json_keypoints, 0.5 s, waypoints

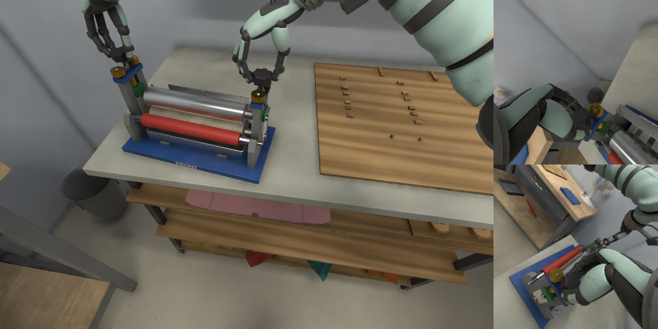R 589 -25 196, -1 -2 -100, 4 100 -3, 30, tips 12 18 105, 18 59 105, 3 60 105. L 671 244 197, -4 -1 -100, -46 -89 2, 32, tips 14 -16 104, 18 -60 105, 4 -60 105. Base. Head 0 34. Camera 235 0 400, 62 0 -78, 0 -100 0
{"right": {"points": [590.2, -21.8, 316.0, 588.1, -49.5, 196.6, 590.3, -0.1, 195.4], "thumb": [11.6, 17.5, 104.6], "index": [18.1, 59.2, 105.2], "middle": [3.2, 60.1, 105.2]}, "left": {"points": [675.9, 244.3, 316.6, 658.9, 220.8, 197.4, 682.8, 266.6, 196.1], "thumb": [13.6, -15.8, 104.5], "index": [17.6, -59.9, 105.4], "middle": [3.5, -60.3, 105.1]}, "base": [0.0, 0.0, 0.000], "head": [0.000, 0.601]}

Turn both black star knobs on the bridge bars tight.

{"right": {"points": [593.0, -22.1, 316.1, 576.6, -33.0, 196.6, 602.7, -14.1, 195.6], "thumb": [13.9, 32.7, 101.4], "index": [16.9, 49.5, 103.3], "middle": [3.7, 55.3, 103.9]}, "left": {"points": [672.1, 240.2, 316.7, 653.1, 240.0, 197.1, 685.0, 246.1, 196.5], "thumb": [12.3, -31.2, 101.2], "index": [17.8, -50.5, 102.9], "middle": [3.8, -56.5, 103.7]}, "base": [0.0, 0.1, 0.000]}
